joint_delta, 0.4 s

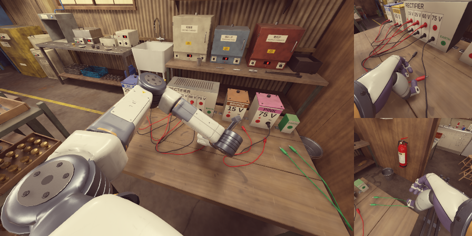R joints 113 66 -88 126 -115 95 -58, 525 -289 302, 42 28 -86, 55 -84 0, 22, tips 15 29 124, 21 65 126, 4 65 125, -12 66 122, -28 68 109. L joints 90 30 -113 110 -130 103 3, 550 191 33, 51 -1 -86, -3 -100 0, 11, tips 17 -28 106, 17 -66 108, 6 -44 74, -10 -40 66, -21 -39 59. Torso joints 664. Base. Head 39 41. Camera 116 53 544, 59 47 -66, 62 -78 0

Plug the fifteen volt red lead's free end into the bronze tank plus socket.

R500500500501500501500499t500500500i500500500m500500500r500500500l500500500 L483487487449474456473501t500500500i500500500m500500500r500500499l500500499 B500500500
